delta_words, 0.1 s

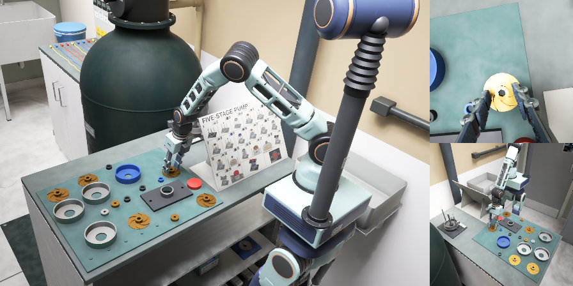R -98 936 1235, -17 97 17, 69 0 72, 44. Base. Camera 974, 5 55 84, 100 -8 0

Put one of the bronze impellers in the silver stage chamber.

R down 2 away 1 tipaway 0
